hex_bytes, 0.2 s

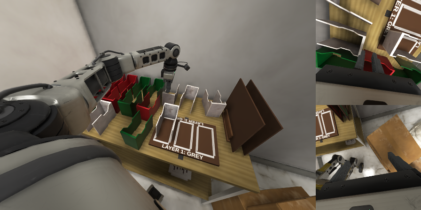R 425 233 -128, 11 92 37, 96 0 -29, 110. L 63 356 520, 0 100 -1, -25 -1 -97, 20. Base. Head 38 43. Camera 522, 0 68 73, 100 0 0

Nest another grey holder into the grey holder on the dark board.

80080080080080080000080572D86180A7F38E1D0B800800800800800
